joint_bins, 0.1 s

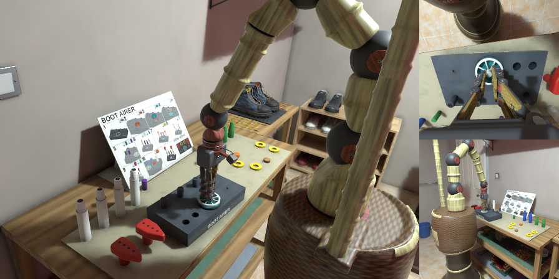R joints -16 0 41 115 0 23 18, 399 104 104, 0 -1 -100, 3 100 -1, 14. Torso joints 252. Camera -84 816 741, 51 -73 -45, -80 -60 6

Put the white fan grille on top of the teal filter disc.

128 129 129 127 128 127 128 13 128
